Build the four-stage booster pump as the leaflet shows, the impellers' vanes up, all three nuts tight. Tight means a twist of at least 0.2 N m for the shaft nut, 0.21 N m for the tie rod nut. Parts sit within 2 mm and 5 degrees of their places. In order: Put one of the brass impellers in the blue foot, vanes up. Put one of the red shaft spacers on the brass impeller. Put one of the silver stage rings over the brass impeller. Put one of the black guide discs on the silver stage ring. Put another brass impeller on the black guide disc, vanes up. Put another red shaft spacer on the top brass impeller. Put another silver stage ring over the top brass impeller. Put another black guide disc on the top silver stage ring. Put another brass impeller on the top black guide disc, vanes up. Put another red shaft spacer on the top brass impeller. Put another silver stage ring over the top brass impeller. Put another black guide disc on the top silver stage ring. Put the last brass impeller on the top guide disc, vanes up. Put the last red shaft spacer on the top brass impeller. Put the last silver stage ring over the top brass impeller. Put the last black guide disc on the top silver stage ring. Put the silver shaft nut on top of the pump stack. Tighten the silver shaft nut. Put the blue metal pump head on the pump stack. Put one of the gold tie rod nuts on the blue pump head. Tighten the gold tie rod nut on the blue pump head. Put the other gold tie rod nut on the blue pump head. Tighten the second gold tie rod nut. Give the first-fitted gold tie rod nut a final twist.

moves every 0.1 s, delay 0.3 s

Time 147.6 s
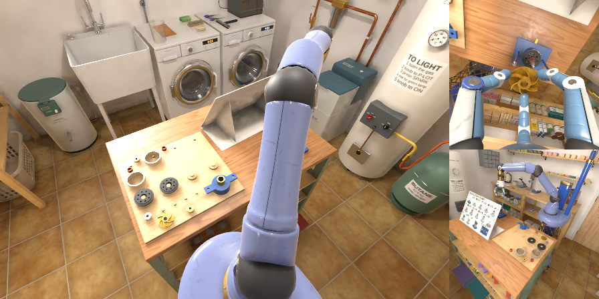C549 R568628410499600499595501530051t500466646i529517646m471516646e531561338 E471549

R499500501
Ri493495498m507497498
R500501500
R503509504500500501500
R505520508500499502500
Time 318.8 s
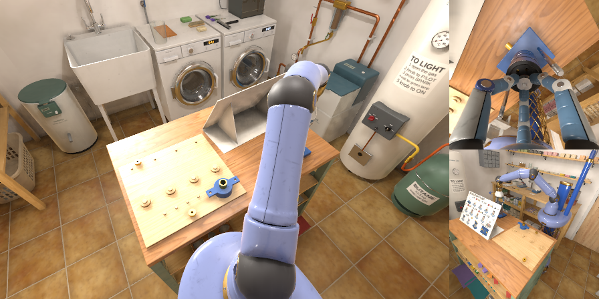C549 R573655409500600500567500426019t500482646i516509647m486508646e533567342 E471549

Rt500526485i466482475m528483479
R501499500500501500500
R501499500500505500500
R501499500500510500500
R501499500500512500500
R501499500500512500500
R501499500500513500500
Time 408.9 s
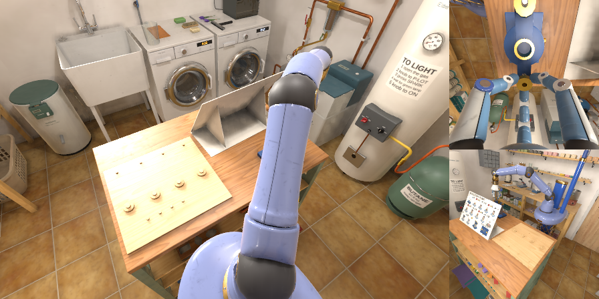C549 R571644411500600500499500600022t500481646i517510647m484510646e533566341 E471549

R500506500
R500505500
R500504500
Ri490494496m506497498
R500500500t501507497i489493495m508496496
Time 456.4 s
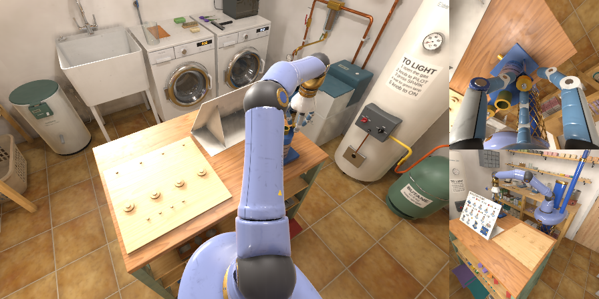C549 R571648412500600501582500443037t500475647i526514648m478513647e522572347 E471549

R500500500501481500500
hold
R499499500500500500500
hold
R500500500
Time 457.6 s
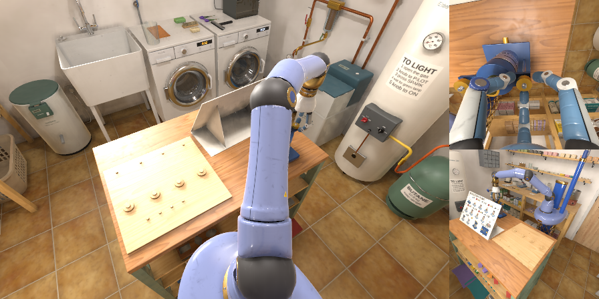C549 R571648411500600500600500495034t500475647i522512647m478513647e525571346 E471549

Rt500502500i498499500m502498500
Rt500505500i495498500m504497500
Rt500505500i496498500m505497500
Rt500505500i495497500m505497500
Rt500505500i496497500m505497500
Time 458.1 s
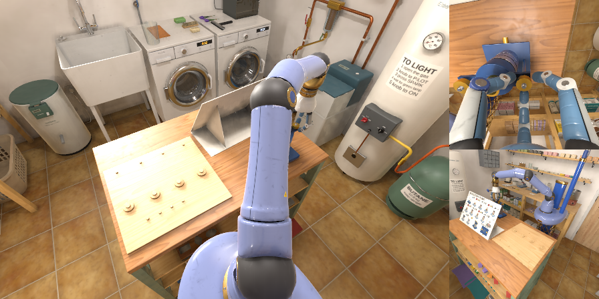C549 R571648411500600500600500495030t500477647i520512647m480511647e525571346 E471549

Rt500501499i499499499m502499499
Rt500509495i489493493m512493493
Rt500519490i477487485m523486484
Rt500526486i470483478m531482477
Rt500525486i471483479
Rt500522488i474484482m526483481
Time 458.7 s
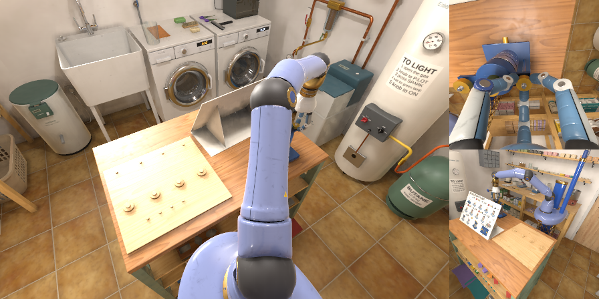C549 R571648411500600500600500495021t500481646i516509646m484509646e524571346 E471549

Rt500517491i480487487m520486487
Rm520485487
hold
Rm520485487
R499499500500504500500
R499499500500508500500
R500499500500507500500t500519490i478487486m521484485
Rt500521489i475486484m523481483
Rt500523487i472484481m525479480
Rt500525486i471484480m526478479
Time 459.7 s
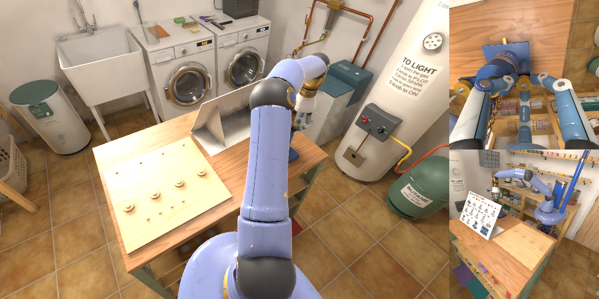C549 R571648411500600500599500488020t500482646i516509646m486511646e524571346 E471549

hold
R499499500500505500500
R499499501500510500500
R499499501500513500500
R500499501500514500500i470485479m524476479
R500499501500514500500
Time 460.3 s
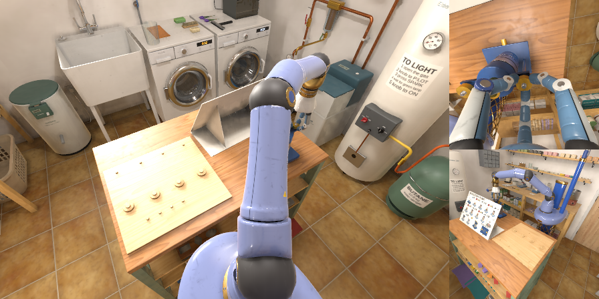C549 R571648411500600500598500481020t500482646i516508646m487511646e524571347 E471549

R500499501500514500500
R500499501500511500500i468487479m523475479
R500499501500507500500
R501500501500506500500
R501500501500506500500i467487478m527486481
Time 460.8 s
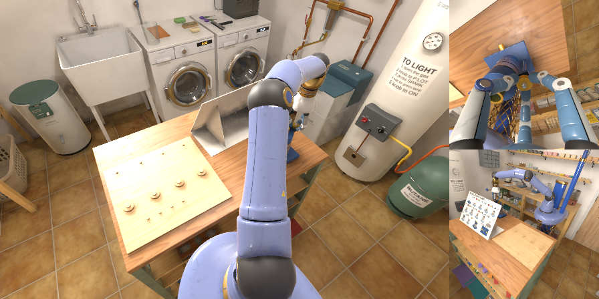C549 R571648411500600500592500460020t500482646i518507646m486508646e523572347 E471549

R501499501500505500500m528488481
R501500501500505500500
R501500501500506500500m529488481e496504502
R500500500500499500500e500500500
Rm529489482
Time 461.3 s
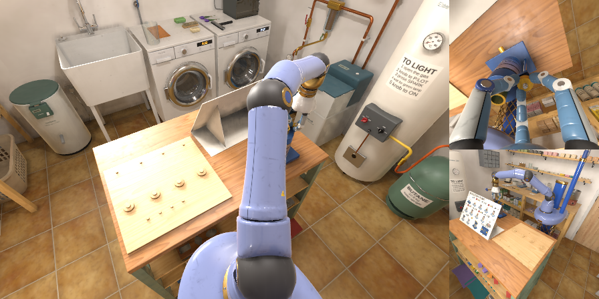C549 R571648411500600500588500453019t500483646i517508646m483503645e523572347 E471549

hold
hold
Rt501522487m530490482
R501500500500502500500
R501500500500507500500t501522487i467485477m530491481
R501500500500512500500
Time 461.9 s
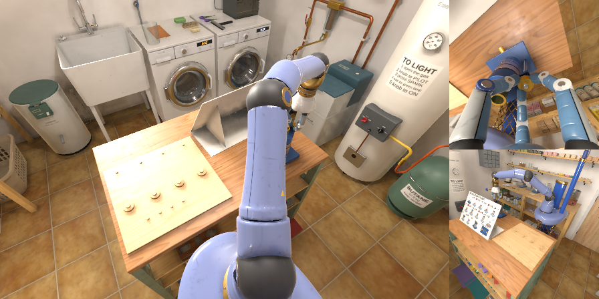C549 R571648411500600500589500454019t500484645i518509646m484504645e523572347 E471549

R501500500500514500500
R502500500500515500500
R502500500500515500500
R503500501500515500500
R503500500500515501500t501521487i463489476
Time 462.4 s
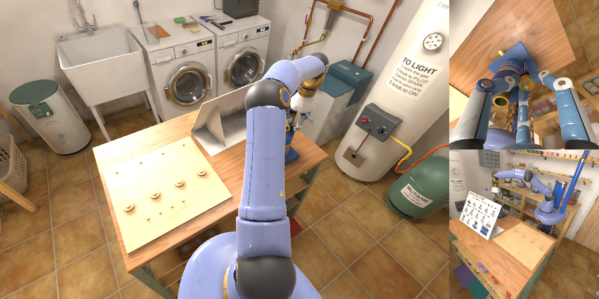C549 R570648411500600500579500439019t500485645i520507646m486508645e522572347 E471549

R503500500500516501500
R503500499499515500500t501520488i462491477m527484481
R502500499499514500500t501520488i462492476
R502500499500509500500t501519489i462494477m528481480
R502500498t501519489i462496477m527480480
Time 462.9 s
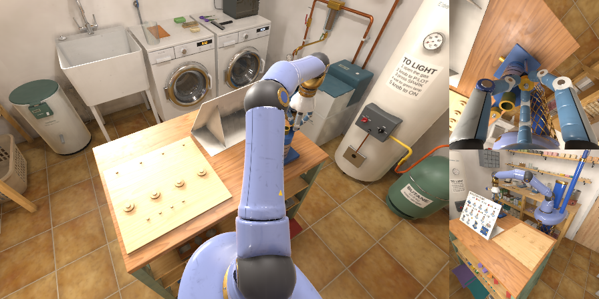C549 R571648412499600500561500421019t500485645i519504646m486512646e522573348 E471549

Rt501519489i462497477m526479480
Rt501519489i461497477m526478480
R500499499500500500500t501519489i461498476
Rt502519489i461499476m526477479
Rt502518489i460499476
Rt502518490i460500476m525476479
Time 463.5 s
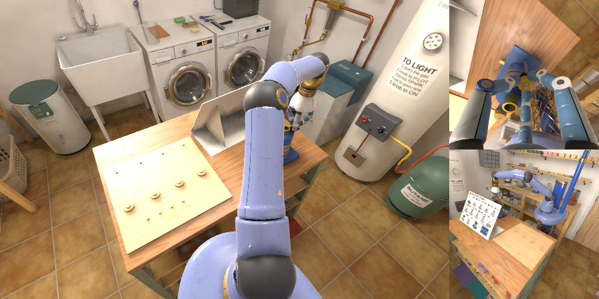C549 R570648412499600500555500417019t500485645i519504646m486513646e521574348 E471549

R500499499500500500500t502518490
Rt502518490i459501475
Rt502517490m525475479
Rt502517490
Rt502517491i461499476m526477479
Rt501508496i479496490m513488492
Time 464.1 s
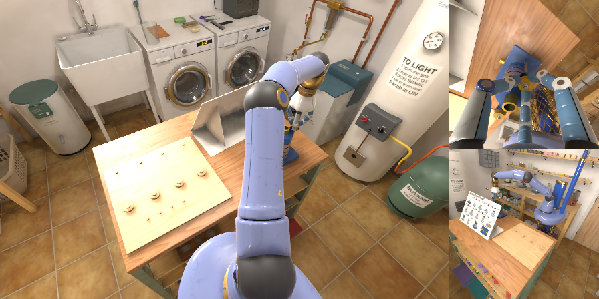C549 R570648412499600500556500417019t500485645i518505646m485512646e522574348 E471549

R500500498500503500500t500499500i500500501m501500500
Ri501501500m499500500
R501501498t500499500m499501500
Rt500499499i500503499m498501500
R500500499t500498500i501503500m497501500
Rt500497499i502504500m496502500
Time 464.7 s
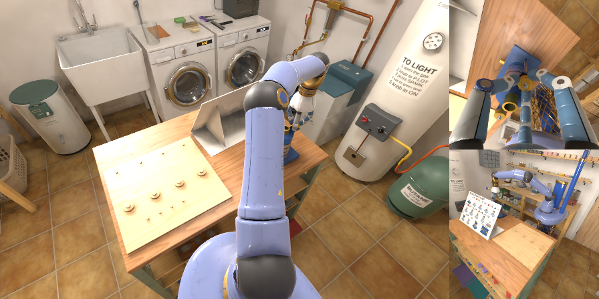C549 R571648412499600500555500416024t500483645i522504646m484513647e522574348 E471549

hold
Rt500499500
Rt500499501i499501500m499499500
Rt500498501i499502500m499498500
Rt500497501i499503500m499498500
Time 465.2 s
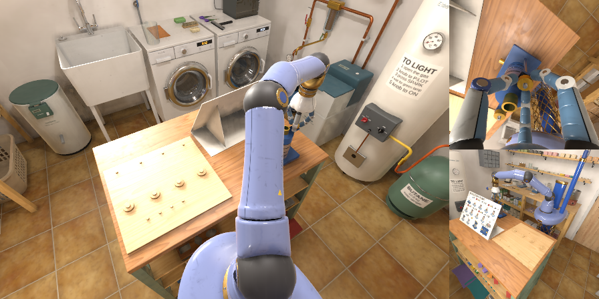C549 R571648411499600500554500416031t500479645i523509646m480515646e521573348 E471549

R500500500500490500500t500497501
R500500500500475499500m499499500
R501499500501464499500
R501499499501461500500
R500500499500460500500i499501500
R500500500500460500500
R500499501500471500500
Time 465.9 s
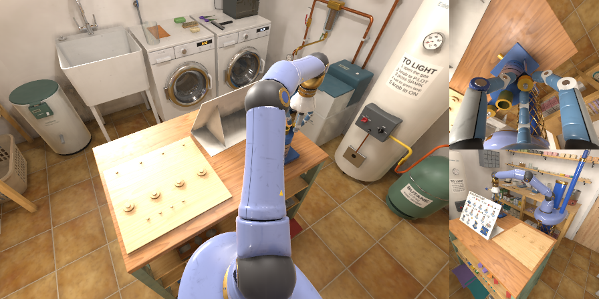C549 R571648411500600500582500442034t500476646i522512646m479513646e523572347 E471549

R500499500500486500500
hold
hold
Ri501500500
R501500500t500504500i497498500m504498500
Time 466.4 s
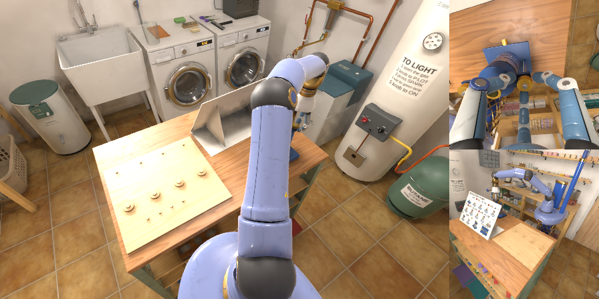C549 R571648411500600500599500487033t500476646i521513646m479512646e525570346 E471549

hold
R501500499t500504500m504498500
Rt500504500i497498500m504497500
Rt500504500i496498500m504497500
R500500500t500499500i501501500m502499500
Rt500509496i488493494m512493494
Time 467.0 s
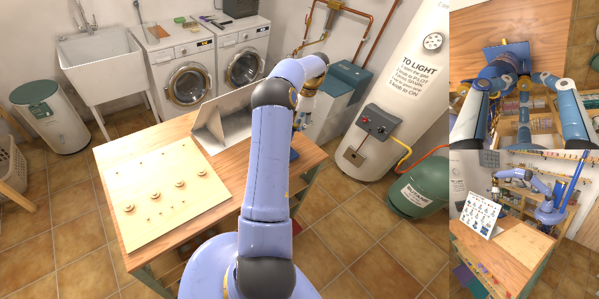C549 R571648411500600500599500487026t500480646i519511646m482511646e525570346 E471549

R500500500500501500500t500519490i477486486m523487485
R500500500500505500500t500520490i476486485m524486484
R500500500500508500500t500518491i479487487m521487486
R500499500500506500500
hold
Rt500520489i476487485m522484484
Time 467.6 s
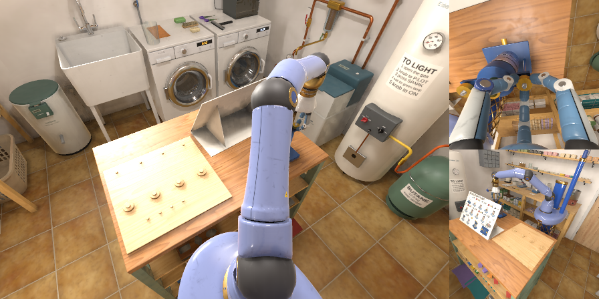C549 R571648411500600500598500482021t500482646i517510646m486510646e525571346 E471549

Rt500522487i473485482m525482481
R500499500500501500500t500525486i470484479m527481478
R500499500500506500500t500524486
R500499500500511500500m527480478
R500499501500513500500
R500499501500513500500
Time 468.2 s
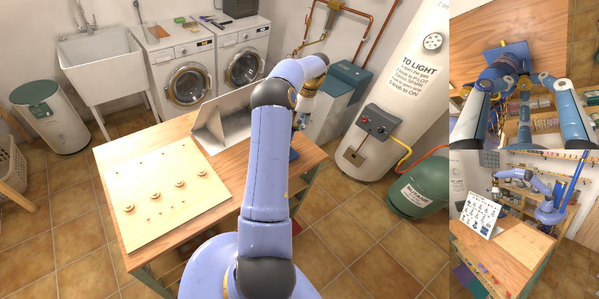C549 R571648411500600500597500476020t500482646i517509645m486510645e525571346 E471549

R500499501500514500500i469486479m525478479
R500499501500513500500i469487479m524476479
R500499501500510500500
R500499501500507500500i467489479m522474479
R501499501500506500500
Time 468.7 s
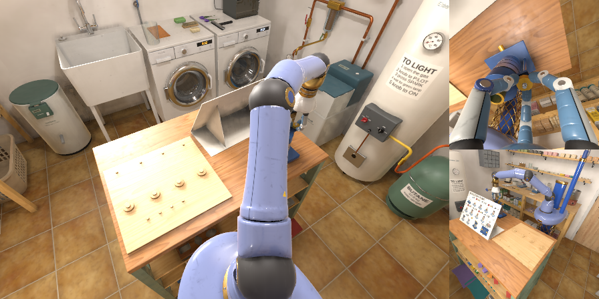C549 R571648411500600500589500455020t500482646i519506645m488513645e524571347 E471549

R501499501500506500500
R501499501500505500500i466491478
R501499501500505500500m527485480
R500500500500499500500
Rm528487480
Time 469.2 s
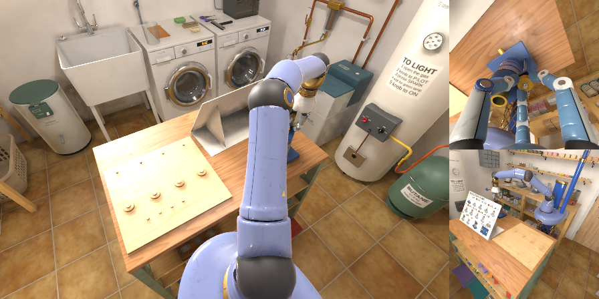C549 R571648411499600500584500446019t500483645i519507646m484503645e524572347 E471549

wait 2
Rt501522487m528488480
R501500499500503500500
R501500499500507500500t501522487m529489481
R501500500500511500500
R502500500500512500500
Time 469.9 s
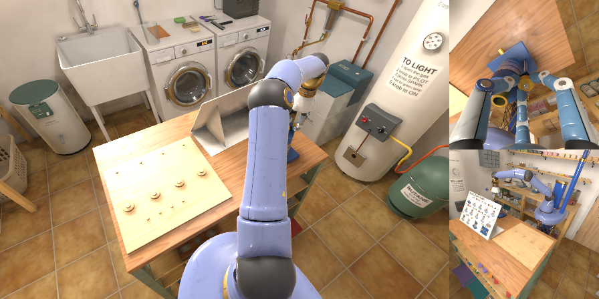C549 R571648411499600500585500447019t500484645i519508646m484504645e523571347 E471549

R502500500500513500500
R502500500499513500500
R501500500500499500500t501521487i463491477
hold
hold
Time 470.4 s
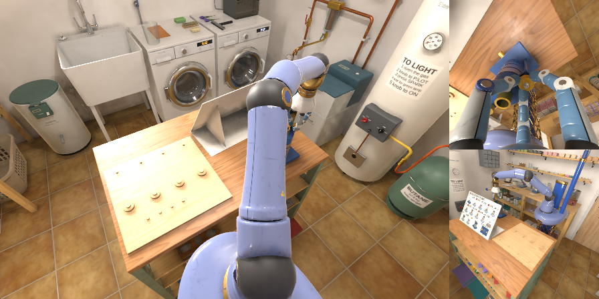C549 R570648411500600500574500433019t500485645i521506646m486507645e523572347 E471549

Rt501520488i462492477
hold
hold
R501500500500505500500
R501500500500510500500t501520488i462492476
R501500500500513500500t501519489
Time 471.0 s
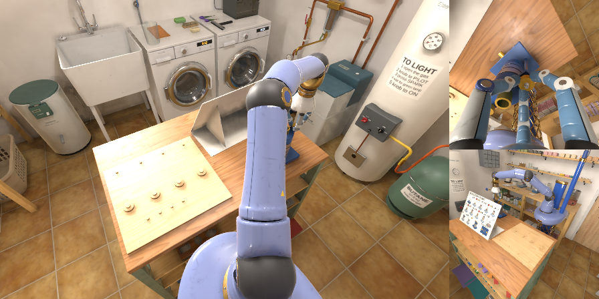C549 R570648411500600500577500436019t500485645i520507646m486507645e523572347 E471549

R502500500500514501500t501519489i461493476m527485480
R501500500500495500500t501519489
Rt501519489
Rt502518489
Rt502518490m528487481
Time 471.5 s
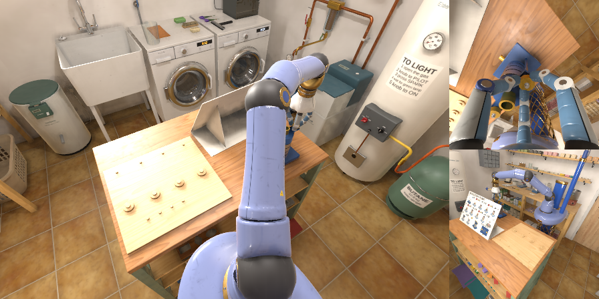C549 R570648411500600500570500428019t500485645i520508646m486507645e522572347 E471549

Rt502518490
R500500499500504500500t502518490m529488481
R500500499500508500500t502518490
R500500500500510500500t502518490i462490475
R500500500500511501500t502518490
R500500500500499500500t502517490
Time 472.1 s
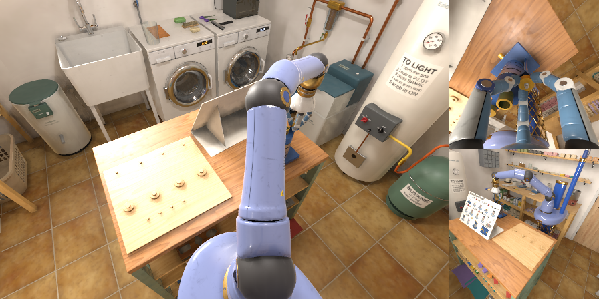C549 R570648411500600500572500431019t500485645i519510646m486507645e522572347 E471549

Rt502517491
Rt502517491i461491475
Rt502517491
Rt502516491
Rt501512493i469489481m522490486
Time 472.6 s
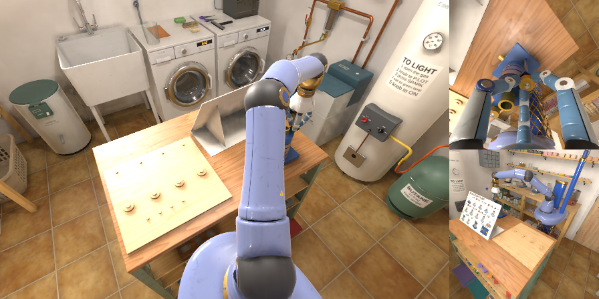C549 R570648411501600500569500427019t500485645i520510646m486508645e522572347 E471549

Rt500504498i488497496m508496496
Rt500499500i500501500m499500500
Rt500499500i500501500m499501500
Rt500499500i501502500m499501500
Rt500498500m499501500
Rt500497500i502502500m498501500
Rm498501500
Rt500497500i501501500m497502500
Rt500497501i499500500m497502501
Rt500496501i497500500m497502501
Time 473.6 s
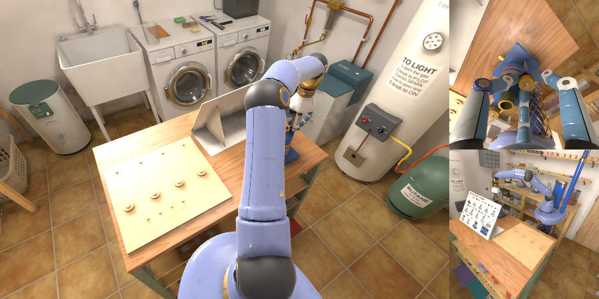C549 R570648411500600500568500427029t500480645i524512647m483510645e522572347 E471549

hold
R500500499500497500500m497501501
R500500499500485500500m497501501
R500500500500472500500
R500500500500466500500m498502501
R500500500500467500500
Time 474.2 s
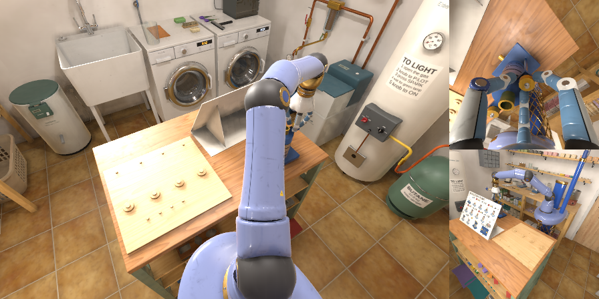C549 R570648411500600500571500430032t500476646i522512647m480511646e522571347 E471549

R500499500501478500500m500501500
hold
R500500500500499500500m501500500
hold
Rt500502500i497498500m502498500
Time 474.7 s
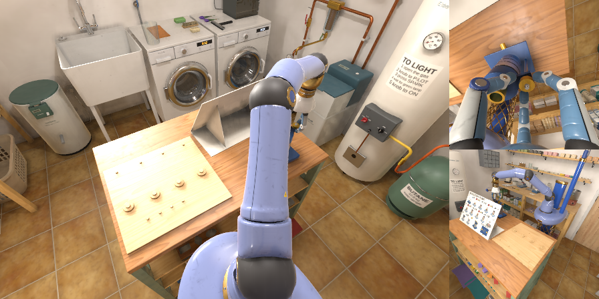C549 R570648411500600500596500471034t500476646i522513647m478513647e524570346 E471549

R502499500t500504500i495497500m504497500
R504498500i499499500m505497500
Rt500504500m505497500
Rt500504500i501501499m503499499
Rt500500499i498499499m502499499
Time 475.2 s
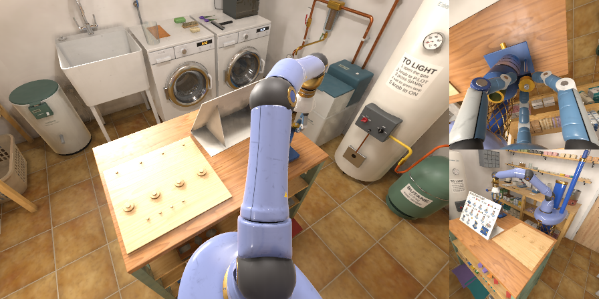C549 R571648411500600500596500471028t500479646i520511647m481511647e525570346 E471549

R501500500t500507497i488493495m511493494
Rt500514493i480488489m520488488
Rt500518491i477487487m524486485
R500499500500504500500
R500499500500508500500i480488488m522487486
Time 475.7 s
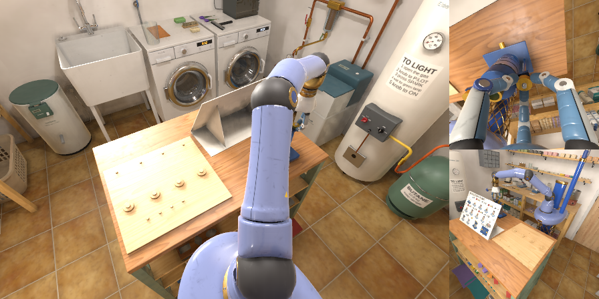C549 R571648411500600500596500471022t500481646i517509646m484509646e525570346 E471549

R500499500500506500500
Rm521486486
R500499500500501500500t500520489i476487485m523484483
Rt500522487i473486482m526482480
Rt500525486i471484480m528480478
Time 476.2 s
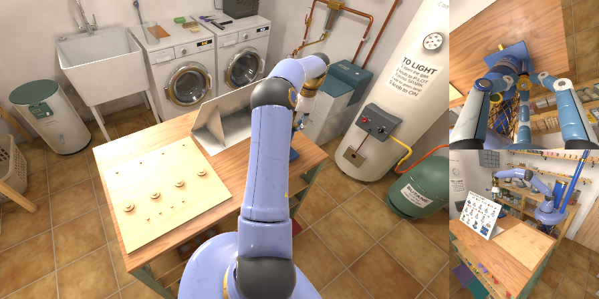C549 R571648411500600500593500464021t500481646i517509645m485509646e525570346 E471549

R500499500500501500500
R500499500500506500500t500524486
R500499500500511500500
R500499501500514500500
R500499501500514500500i470486479m526478478
R500499501500515500500
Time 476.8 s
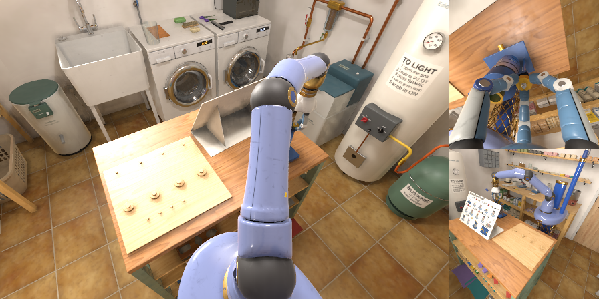C549 R571648411500600500591500459020t500482645i517508645m486510646e524570346 E471549

R500499501500515500500m524476478
R500499501500515500500
R501499501500514500500i468489479m522473478
R500500500500500500500i467491479m522472478
hold
